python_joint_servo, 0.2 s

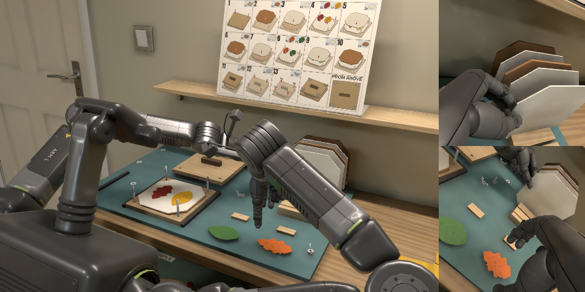R joints 152 68 -80 129 101 -93 54, 433 -235 124, 0 0 -100, 99 17 0, 63, tips 15 8 124, 24 85 126, 6 86 125, -9 40 66, -21 39 59. L joints 142 7 -114 77 86 -19 110, 678 -183 107, -1 -84 -54, -100 1 0, 0, tips 15 -41 124, 24 -54 125, 7 -53 126, -10 -40 64, -21 -39 58. Torso joints 56. Base. Camera -238 -512 578, 80 46 -39, 49 -87 -1
right.servo_j([2.655, 1.189, -1.400, 2.255, 1.756, -1.627, 0.946])
right.gripper.move(0.063)
right.move_thumb(0.015, 0.008, 0.124)
right.move_index(0.024, 0.085, 0.126)
right.move_middle(0.006, 0.086, 0.125)
right.move_ring(-0.009, 0.040, 0.066)
right.move_little(-0.021, 0.039, 0.059)
left.servo_j([2.482, 0.123, -1.982, 1.350, 1.496, -0.332, 1.911])
left.gripper.move(0.000)
left.move_thumb(0.015, -0.041, 0.124)
left.move_index(0.024, -0.054, 0.125)
left.move_middle(0.007, -0.053, 0.126)
left.move_ring(-0.010, -0.040, 0.064)
left.move_little(-0.021, -0.039, 0.058)
torso.move(0.056)
base.move(0.000, 0.000, 0.000)

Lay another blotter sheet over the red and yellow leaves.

right.gripper.move(0.062)
right.move_index(0.024, 0.086, 0.125)
right.move_ring(-0.010, 0.040, 0.065)
left.servo_j([2.487, 0.139, -1.974, 1.360, 1.513, -0.339, 1.890])
left.gripper.move(0.001)
left.move_thumb(0.017, -0.061, 0.116)
left.move_index(0.022, -0.045, 0.121)
left.move_middle(0.005, -0.043, 0.120)
left.move_ring(-0.010, -0.040, 0.061)
left.move_little(-0.021, -0.039, 0.056)
